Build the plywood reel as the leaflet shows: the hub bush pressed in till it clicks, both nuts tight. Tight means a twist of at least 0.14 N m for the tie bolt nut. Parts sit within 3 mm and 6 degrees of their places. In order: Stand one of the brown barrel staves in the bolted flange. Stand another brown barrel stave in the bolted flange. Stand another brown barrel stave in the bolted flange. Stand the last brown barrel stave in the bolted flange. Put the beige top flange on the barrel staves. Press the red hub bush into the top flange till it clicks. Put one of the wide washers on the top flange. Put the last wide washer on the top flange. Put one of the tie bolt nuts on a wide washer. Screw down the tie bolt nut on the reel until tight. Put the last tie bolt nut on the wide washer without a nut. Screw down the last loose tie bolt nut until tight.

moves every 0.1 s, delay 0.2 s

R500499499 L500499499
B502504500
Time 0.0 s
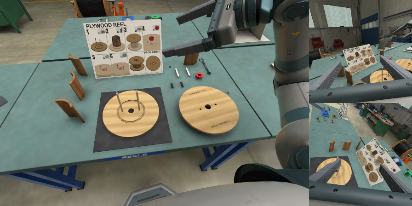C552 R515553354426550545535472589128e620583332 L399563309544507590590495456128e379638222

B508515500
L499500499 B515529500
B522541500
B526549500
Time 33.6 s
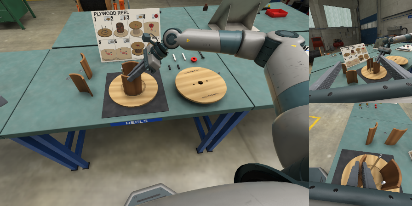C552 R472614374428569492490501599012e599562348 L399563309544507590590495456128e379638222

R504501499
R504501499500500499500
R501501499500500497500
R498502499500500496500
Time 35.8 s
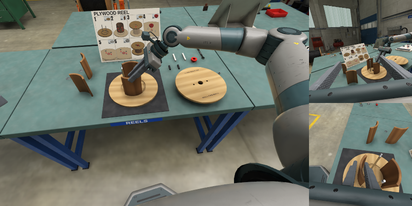C552 R475610373431572492490501599024e601558348 L399563309544507590590495456128e379638222

R513475500
hold
hold
hold
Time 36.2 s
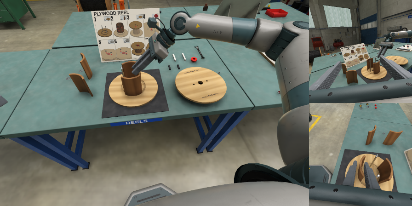C552 R480601374431572492490501599024e605554346 L399563309544507590590495456128e379638222

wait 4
R500499499
hold
hold
R511496501e506497497 L496501507500503500500
R525493504e516497492 L490502517499506501500
R543489509e529494485 L482506533499511501500
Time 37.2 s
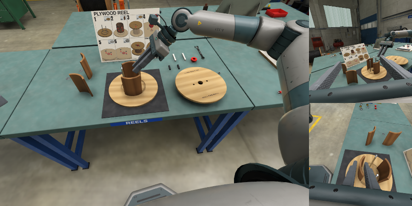C552 R480600374431572492490501599024e605554346 L399563309544507590590495456128e379638222

R557486513e537497479 L477509546498515503487
R565484515 L477513557498518504500
R569482515 L481516563497520505489
R570482515 L488519566497521506500e481470556
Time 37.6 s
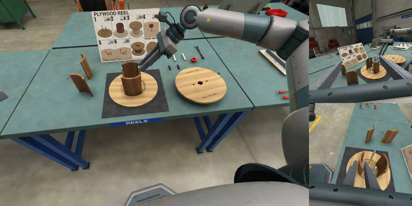C552 R492597377431572492490501599024e616552341 L394565319554509584584496446115e374633230

R569482514 L495522566497521507488e485468561
R561484513 L503524566497521509500e490467565
R550487510 L509527565497521511488e494465566
R533491506 L515529564496521512500e499463567
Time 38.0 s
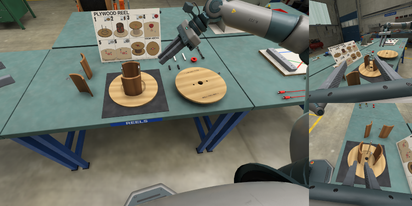C552 R514592382431572492490501599024e627552332 L390571339571515568569498428092e369624248

L520532562496521513488e504461568
L524535558496521514500e507458566
L526537554496521516500e504453559
L526539549496520517500e505450556
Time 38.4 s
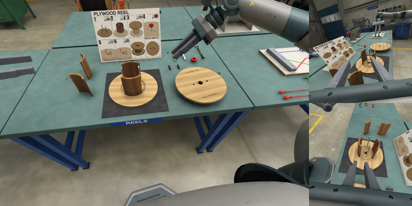C552 R524589384431571492490501599024e630551329 L394580359583526549550503414068e369613268

L524540545496520518492e505445552
L520541539496519519500
L516540534495518519500
L509537528495517521500e521442550
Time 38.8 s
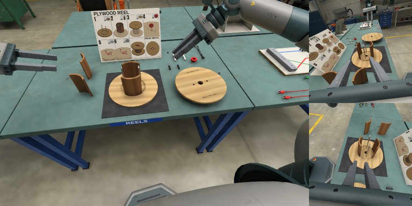C552 R524589384431572492490501599024e631551329 L402592375586542528529506404060e371597284

L501533522495515522500e521440547
L488524514495514523500e523438542
L477516507495512524500e524440537
L468504499496509523500e517447527
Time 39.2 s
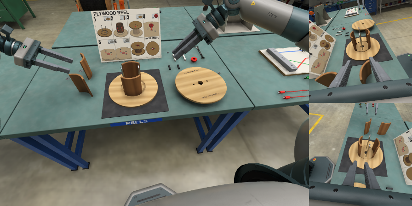C552 R524589383431572492490501599024e630551328 L405604384580560510509504401060e377580299

L465496494497506521500
L473493493498504515500
L484495494
L493497496
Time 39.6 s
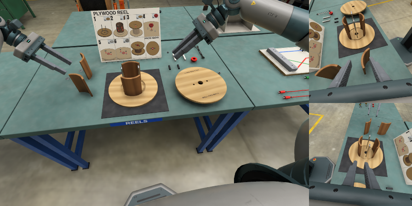C552 R524589383431572492490501599024e630551328 L396606385564577500498501400060e380566305

hold
hold
hold
hold
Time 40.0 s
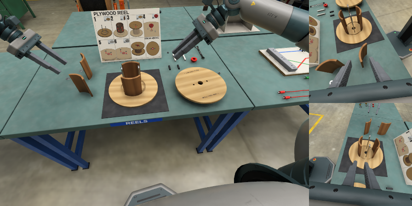C552 R524589383431572492490501599024e630551328 L393606384560580498497500400060e381564305

hold
L501499496
R499499499 L502498495
hold
hold
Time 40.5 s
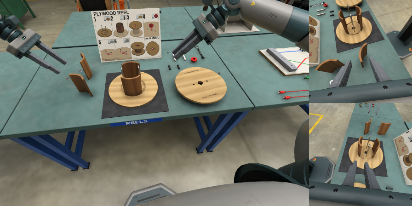C552 R524589383431572492490501599024e630551328 L393606384560580498497500400060e380565305

hold
R499499498
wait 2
L506508498500500500488
L512517498500500500475
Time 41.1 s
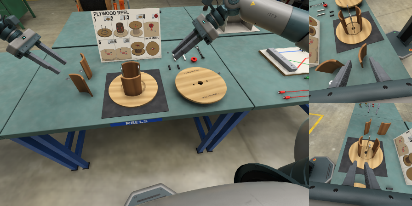C552 R524589383431572492490501599024e630551328 L394605384560580498497500400060e380566304

L518526499
L520528499500499500500
L519525499
L516521498
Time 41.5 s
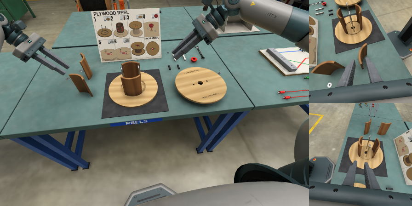C552 R524589383431572492490501599024e630551328 L398612384560580498497500400035e380571303

L514517498
L512515498
L509511498
hold
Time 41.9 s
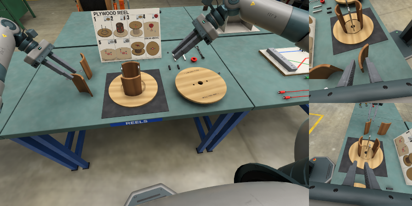C552 R524589383431572492490501599024e630551329 L403618384560580499498500400035e380577302

hold
hold
hold
L500499498500500500465
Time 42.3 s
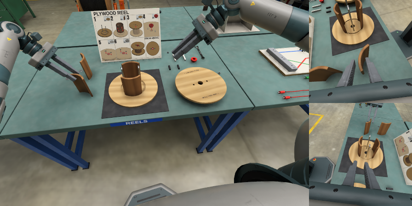C552 R524589383431572492490501599024e630551328 L404620384560580499498500400035e380579302

hold
hold
hold
L500495498
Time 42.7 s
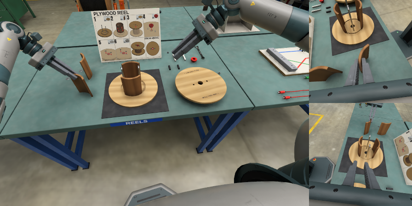C552 R524589383431572492490501599024e630551328 L404620384560580499498500400011e380579302

L500488498
L500481498
L500476498
L500478498
hold
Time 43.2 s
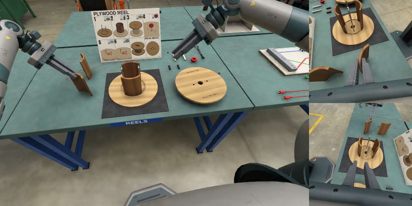C552 R524589383431572492490501599024e630551328 L404617384560580499498500400011e380577302

hold
hold
hold
hold
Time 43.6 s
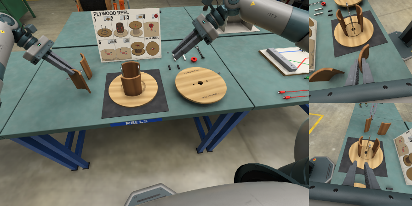C552 R524589383431572492490501599024e630551328 L404613384560580498498500400011e380575302

hold
hold
L500499499
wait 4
L505493499500493500500
L510488500500485500500
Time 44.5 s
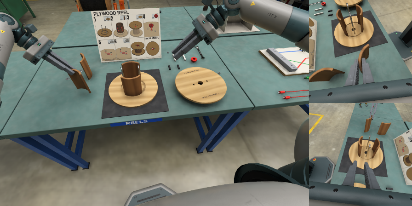C552 R524589383431572492490501599024e630551328 L404613384560580498498500400011e380575302

L515484500500478499500
L518482499500475499500
L520483498501474498500
L522485498500474498500
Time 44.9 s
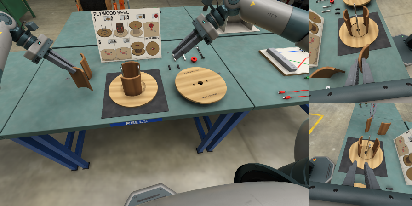C552 R524589383431572492490501599024e630551328 L408609385559581510516500401011e375581297

R500499499 L522488498500475498500
L523490497500475498500
L523492497500475498500
L523493497501474499500
